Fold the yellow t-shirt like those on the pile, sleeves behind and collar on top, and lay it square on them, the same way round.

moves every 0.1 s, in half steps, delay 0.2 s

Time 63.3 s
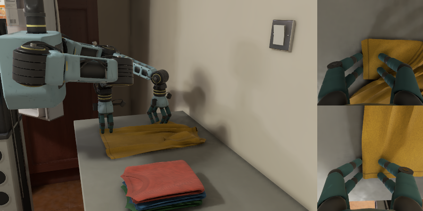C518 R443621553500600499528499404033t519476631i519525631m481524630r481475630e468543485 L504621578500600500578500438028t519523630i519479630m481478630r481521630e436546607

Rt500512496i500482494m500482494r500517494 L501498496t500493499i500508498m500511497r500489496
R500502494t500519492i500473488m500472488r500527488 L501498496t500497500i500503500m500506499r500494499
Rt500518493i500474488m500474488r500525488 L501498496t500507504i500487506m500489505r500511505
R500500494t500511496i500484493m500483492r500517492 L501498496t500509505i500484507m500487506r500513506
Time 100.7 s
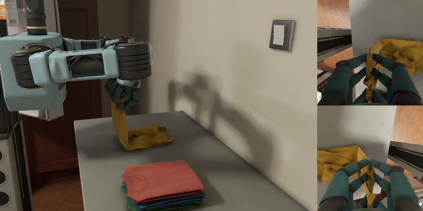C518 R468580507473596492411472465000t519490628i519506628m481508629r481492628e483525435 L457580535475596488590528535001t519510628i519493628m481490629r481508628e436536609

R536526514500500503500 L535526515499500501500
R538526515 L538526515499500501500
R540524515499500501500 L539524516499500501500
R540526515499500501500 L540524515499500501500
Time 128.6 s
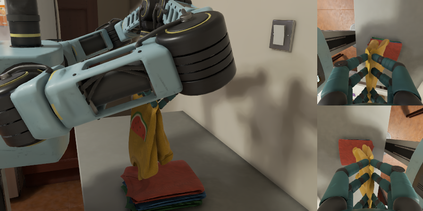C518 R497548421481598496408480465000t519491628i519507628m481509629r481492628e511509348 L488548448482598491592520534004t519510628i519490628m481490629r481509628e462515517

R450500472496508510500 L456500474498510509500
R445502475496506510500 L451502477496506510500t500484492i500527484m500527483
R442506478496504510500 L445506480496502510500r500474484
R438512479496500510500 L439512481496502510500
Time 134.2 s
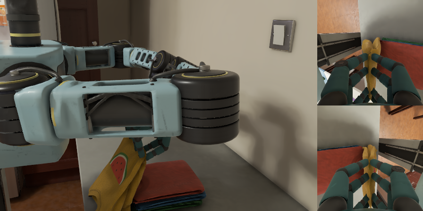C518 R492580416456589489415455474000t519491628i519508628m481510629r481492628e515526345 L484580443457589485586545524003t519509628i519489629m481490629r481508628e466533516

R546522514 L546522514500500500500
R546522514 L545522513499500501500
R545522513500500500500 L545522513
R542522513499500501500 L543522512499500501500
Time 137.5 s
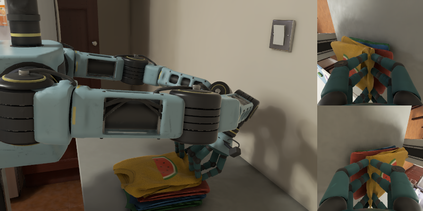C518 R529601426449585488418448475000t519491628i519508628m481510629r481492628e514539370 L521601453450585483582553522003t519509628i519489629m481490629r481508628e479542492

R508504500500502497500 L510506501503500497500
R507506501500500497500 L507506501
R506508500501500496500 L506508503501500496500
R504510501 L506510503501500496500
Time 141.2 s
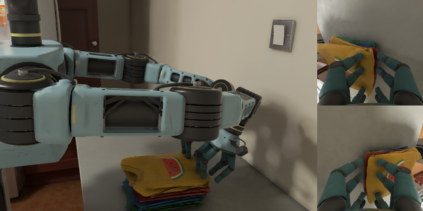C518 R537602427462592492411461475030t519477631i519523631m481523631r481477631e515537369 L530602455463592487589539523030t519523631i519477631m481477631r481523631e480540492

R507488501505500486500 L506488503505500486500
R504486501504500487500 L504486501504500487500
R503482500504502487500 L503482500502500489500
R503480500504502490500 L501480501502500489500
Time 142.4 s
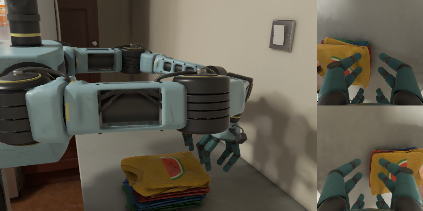C518 R541594427483598497405482474038t519473631i519527631m481527632r481473631e516529360 L532593457483598493595518526038t519527631i519473631m481473631r481527631e476533502

R494472468500500492500t500499500r500499500 L479472527504500493500t500501500i500499500r500501500
R495474463500500492500t500498500i500503500m500503500r500497500 L475474531502500491500t500502500i500497500m500497500r500503500
R493474459500500492500t500499500i500501500m500501500r500499500 L471474536504500490500t500501500i500499500m500499500r500501500
R492476455500500492500t500497500i500503500m500503500r500497500 L465476539505500491500t500503500i500497500m500497500r500503500
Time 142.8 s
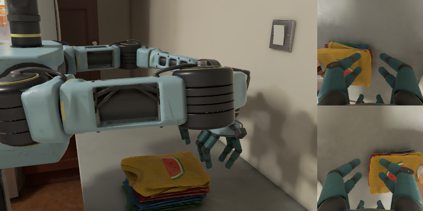C518 R540589423488599497404487474041t519471631i519528631m481529631r481472631e516525354 L529589461488599495596513526041t519529631i519472631m481472631r481529631e472530508

R489476452501500493500t500499500i500501500m500501500r500499500 L461476540504500493500t500501500i500499500m500499500r500501500
R486478444501500493500t500497500i500503500m500503500r500497500 L454478542503500494500t500503500i500497500m500497500r500503500
R482478439503500494500t500499500i500501500m500501500r500499500 L447478547503500494500t500501500i500499500m500499500r500501500
R479480430503500494500t500497500i500503500m500503500r500496500 L439480550503500494500t500503500i500496500m500497500r500503500
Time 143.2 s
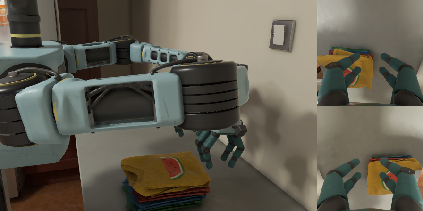C518 R539586416492600497404492474045t519469631i519530631m481530631r481470631e515523347 L525586467493600497596507526045t519531631i519470631m481470631r481530631e467528514

R476482428503500494500t500499500i500501500m500501500r500499500 L433482550t500501500i500499500m500499500r500501500
R475484426503500494500t500497500i500503500m500503500r500497500 L432484549503500497500t500503500i500497500m500497500r500503500
R475486429501500496500t500499500i500502500m500501500r500499500 L432486549503500497500t500501500i500499500m500498500r500502500
R478488432501500496500t500498500i500503500m500503500r500497500 L436488548503500497500t500502500i500497500m500497500r500503500
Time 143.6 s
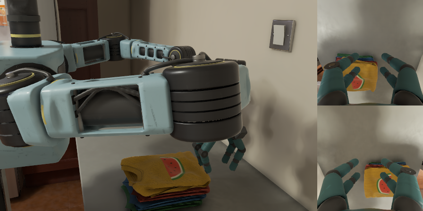C518 R536582404497600499404497474049t519467631i519532631m481532631r481467631e510521331 L514582477497600498596503526049t519533631i519467631m481468631r481532631e454526526

R478490437500500497500 L440490543503500497500
R482492451 L455494532
R488496471499500499500 L473496519t500501500
hold
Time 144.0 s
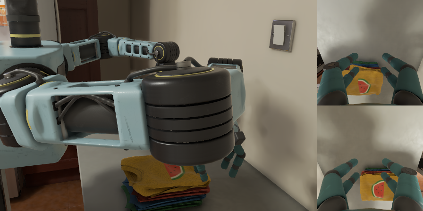C518 R532580393500600500404500474053t519465631i519535631m481535631r481465631e505522320 L504580484500600500596500526053t519535631i519465631m481465631r481535631e443527532

hold
hold
hold
R497494497t500498500i500502500m500502500r500498500 L493496505t500502500i500498500m500498500r500502500
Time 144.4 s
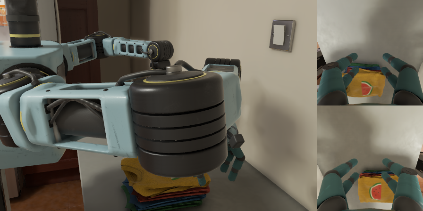C518 R531580390500600500404500474054t519465631i519535631m481535631r481465631e504522319 L502580486500600500596500526054t519535631i519465631m481465631r481535631e441527533

R494492495t500496500i500504500m500504500r500496500 L488492508t500504500i500496500m500496500r500504500
R492488491t500496500i500504500 L484490512m500496500r500504500
R491488489t500495500i500506500m500505500r500495500 L482488514t500505500i500495500m500494500r500506500
R491486486m500504500r500496500 L481486515i500496500
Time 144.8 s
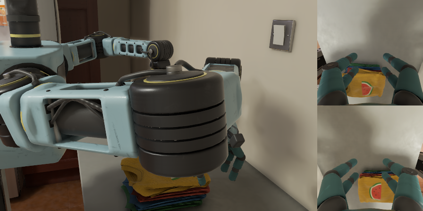C518 R531579390500600500404500474058t519463631i519537631m481537631r481463631e503522318 L501579487500600500596500526059t519538631i519463631m481463631r481537631e440527534

R491486486t500495500i500506500m500506500r500494500 L480484517t500505500i500494500m500494500r500506500
R491484486t500496500 L477484517t500504500
R489484485t500494500i500505500m500506500r500494500 L476484518t500505500i500494500m500494500r500506500
R489482485i500505500m500505500r500495500 L474484520t500504500i500495500
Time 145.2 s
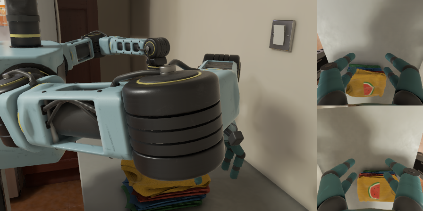C518 R530577388500600500404500474067t519459631i519542631m481541631r481459631e502521316 L499577489500600500597500526067t519542631i519459631m481458631r481542631e437526535

R489482482t500494500i500506500m500506500r500494500 L474482520t500506500i500494500m500494500r500506500
R489482482i500505500m500505500r500495500e488490487 L474482520t500505500i500495500m500495500r500505500
R489482482t500494500i500506500m500506500r500494500 L474480520t500506500i500494500m500494500r500506500
R488482484i500505500m500505500r500495500 L474480523t500505500i500495500m500495500r500505500
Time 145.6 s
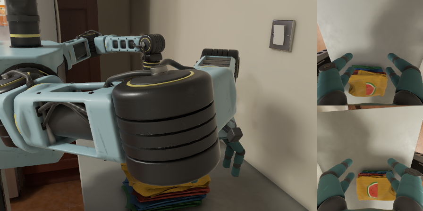C518 R528574385500600500404500474080t519452631i519548631m481548632r481452631e500521314 L494574493500600500596500526080t519548631i519452631m481452631r481548631e431526536

R488482484t500494500i500506500m500506500r500494500 L474482523t500506500i500494500m500494500r500506500
R489482482i500505500m500505500r500495500 L473482521i500495500m500495500r500505500
R489482482t500494500i500507500m500507500r500494500 L473482521t500506500i500494500m500493500r500506500
R489482482r500495500 L474482520i500495500r500505500
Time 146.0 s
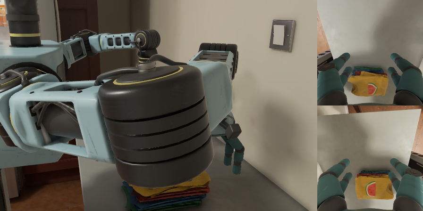C518 R527571382500600500404500474092t519446631i519554631m481554632r481446631e498520311 L490571497500600500596500526093t519555631i519446631m481446631r481554632e425526537

R489482485t500494500i500506500m500506500r500494500 L474482520t500505500i500494500m500494500r500506500
R491482484 L476484518
R491484486t500495500i500505500m500505500r500495500 L477484517500500500500t500504500i500495500m500496500r500505500
R491486486 L480486517m500497500
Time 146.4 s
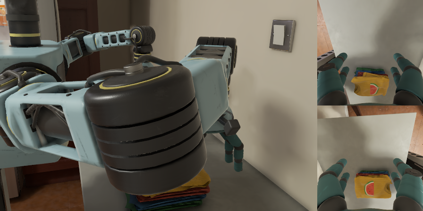C518 R525569380500600500404500474104t519440631i519560631m481560632r481441631e496520309 L487569500500600500596500526103t519560631i519440631m481440631r481559631e421527538

R492486488t500497500i500504500m500504500r500496500 L481486515t500504500i500496500m500496500r500504500
R492488488 L481488515
R492490491 L484488512
R494492492
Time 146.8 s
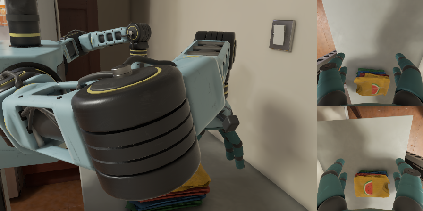C518 R524566378500600500404500474112t519435631i519565631m481565632r481435631e494520308 L483566503500600500596500526112t519564631i519435631m481436631r481565631e417527538

hold
L497498500
hold
hold
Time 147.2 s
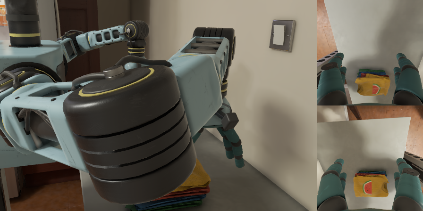C518 R523565376500600500404500474112t519434631i519566631m481566631r481434631e493520307 L481565505500600500596500526112t519566631i519434631m481434631r481566631e415527538

hold
hold
hold
hold
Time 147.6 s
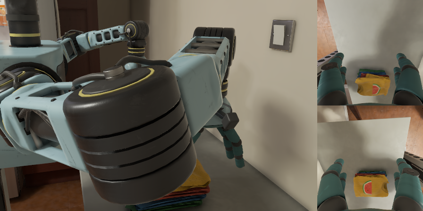C518 R523565376500600500404500474112t519434631i519566631m481566632r481434631e493520307 L481565505500600500596500526112t519566631i519434631m481434631r481566631e415527538

hold
hold
hold
hold
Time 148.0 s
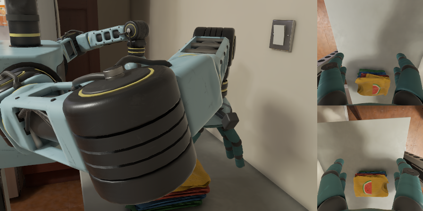C518 R523565376500600500404500474112t519434631i519566631m481566632r481434631e493520307 L481565505500600500596500526112t519566631i519434631m481434631r481566631e415527538

done
